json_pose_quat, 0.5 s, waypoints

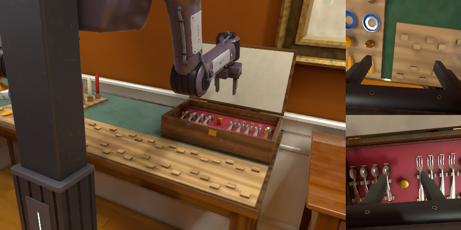R 564 -228 197, 33 0 -95, 0 -100 0, 60. L 295 363 205, 14 5 -99, 3 -100 -5, 110. Base. Camera -523 -510 495, 84 40 -36, 44 -89 5
{"right": {"position": [0.564, -0.228, 0.197], "rotation": [0.002, 0.986, 0.001, 0.165], "gripper": 0.060}, "left": {"position": [0.295, 0.363, 0.205], "rotation": [0.024, -0.997, -0.013, -0.072], "gripper": 0.110}, "base": [0.000, 0.000, 0.000]}

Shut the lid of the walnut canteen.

{"right": {"position": [0.645, -0.238, 0.375], "rotation": [0.003, 0.934, 0.000, 0.357], "gripper": 0.110}}
